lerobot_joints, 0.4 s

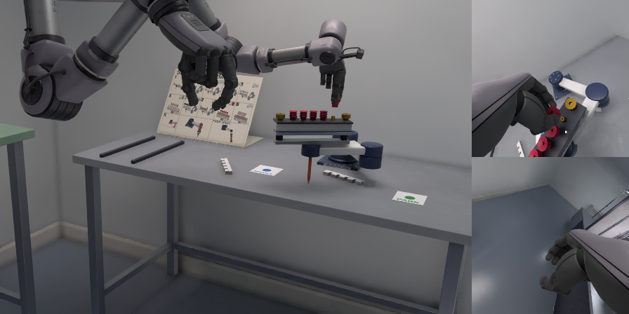R joints 13 16 128 15 -102 11, 482 -321 409, 1 0 -100, 100 -1 1, 32, tips 15 23 124, 23 71 125, 5 71 125, -11 40 66, -27 37 59. L joints 15 25 86 -13 -105 90, 447 545 282, 0 0 -100, 18 -98 0, 11, tips 15 -33 123, 22 -59 125, 5 -58 125, -12 -42 56, -28 -39 51. Torso joints 634. Base. Camera 904 -1061 564, -43 86 -28, 89 45 3
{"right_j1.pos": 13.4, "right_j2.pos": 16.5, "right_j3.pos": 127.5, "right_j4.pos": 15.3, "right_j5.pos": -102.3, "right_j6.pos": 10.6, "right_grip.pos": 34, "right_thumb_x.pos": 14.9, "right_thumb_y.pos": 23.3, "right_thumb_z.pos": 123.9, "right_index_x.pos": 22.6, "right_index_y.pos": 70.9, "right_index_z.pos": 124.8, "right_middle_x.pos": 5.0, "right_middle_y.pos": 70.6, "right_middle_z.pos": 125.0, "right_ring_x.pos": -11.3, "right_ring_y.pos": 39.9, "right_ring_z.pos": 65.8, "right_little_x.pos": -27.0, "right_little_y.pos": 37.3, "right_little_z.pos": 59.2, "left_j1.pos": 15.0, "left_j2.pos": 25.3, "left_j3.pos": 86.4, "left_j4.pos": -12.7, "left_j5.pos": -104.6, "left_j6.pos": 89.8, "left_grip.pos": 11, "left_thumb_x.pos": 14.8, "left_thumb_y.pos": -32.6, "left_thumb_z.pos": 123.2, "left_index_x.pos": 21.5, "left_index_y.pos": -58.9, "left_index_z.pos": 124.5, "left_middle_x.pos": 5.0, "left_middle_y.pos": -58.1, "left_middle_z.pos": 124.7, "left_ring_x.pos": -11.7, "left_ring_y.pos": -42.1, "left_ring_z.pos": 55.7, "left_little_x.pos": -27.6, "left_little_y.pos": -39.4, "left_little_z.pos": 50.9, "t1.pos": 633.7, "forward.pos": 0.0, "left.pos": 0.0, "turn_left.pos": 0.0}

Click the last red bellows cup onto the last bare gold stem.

{"right_j1.pos": 13.4, "right_j2.pos": 16.4, "right_j3.pos": 127.5, "right_j4.pos": 15.3, "right_j5.pos": -102.3, "right_j6.pos": 10.6, "right_grip.pos": 34, "right_thumb_x.pos": 14.9, "right_thumb_y.pos": 22.8, "right_thumb_z.pos": 123.9, "right_index_x.pos": 22.8, "right_index_y.pos": 70.1, "right_index_z.pos": 124.8, "right_middle_x.pos": 5.0, "right_middle_y.pos": 70.8, "right_middle_z.pos": 125.0, "right_ring_x.pos": -11.5, "right_ring_y.pos": 40.5, "right_ring_z.pos": 65.2, "right_little_x.pos": -27.1, "right_little_y.pos": 37.5, "right_little_z.pos": 59.1, "left_j1.pos": 15.0, "left_j2.pos": 25.3, "left_j3.pos": 86.4, "left_j4.pos": -12.7, "left_j5.pos": -104.6, "left_j6.pos": 89.8, "left_grip.pos": 0, "left_thumb_x.pos": 18.1, "left_thumb_y.pos": -55.8, "left_thumb_z.pos": 113.9, "left_index_x.pos": 20.6, "left_index_y.pos": -46.9, "left_index_z.pos": 119.7, "left_middle_x.pos": 5.0, "left_middle_y.pos": -45.8, "left_middle_z.pos": 118.9, "left_ring_x.pos": -11.5, "left_ring_y.pos": -41.7, "left_ring_z.pos": 56.4, "left_little_x.pos": -27.3, "left_little_y.pos": -39.1, "left_little_z.pos": 51.7, "t1.pos": 633.7, "forward.pos": 1.5, "left.pos": 0.4, "turn_left.pos": 0.0}
